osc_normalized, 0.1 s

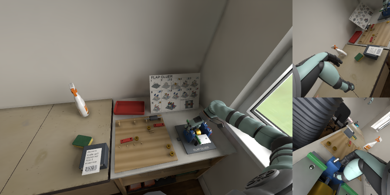R 365 -447 802, -2 3 -100, 23 97 3, 15, tips 13 24 104, 17 51 106, 3 53 105. L 358 379 1119, 0 0 -100, -87 50 0, 64, tips 13 -1 104, 17 -78 106, 3 -77 105. Base. Head -22 36. Camera 127 -33 1397, 69 -30 -66, -37 -93 4

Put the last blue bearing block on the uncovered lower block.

[0.000, 0.000, 0.000, 0.000, 0.000, 0.000, 0.55, 0.001, -0.030, 0.004, 0.001, 0.022, 0.004, -0.001, 0.015, 0.002, 0.000, 0.002, -0.001, 0.000, 0.000, 0.000, -0.59, 0.000, 0.000, 0.000, 0.000, 0.000, 0.000, 0.000, 0.000, 0.000, 0.000, 0.000, 0.000, 0.000, 0.000]
